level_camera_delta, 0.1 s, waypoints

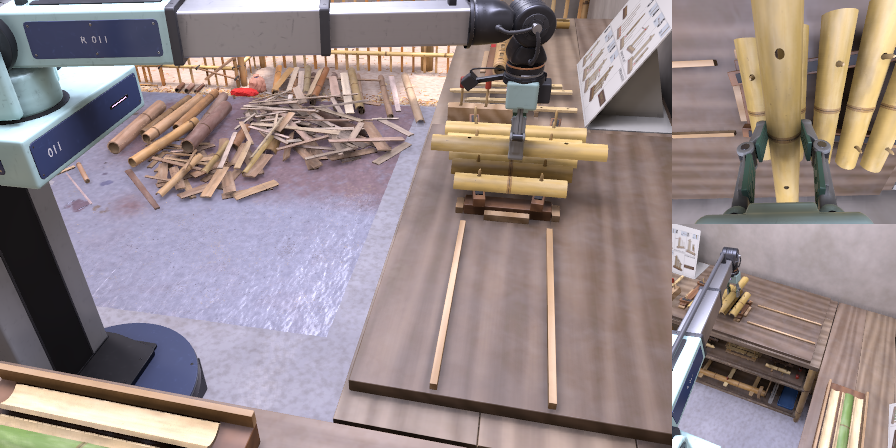R 299 539 1019, 0 100 0, 27 0 96, 41. Camera 670, -4 56 83, 100 6 0

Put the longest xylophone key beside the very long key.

R511500548500500500461
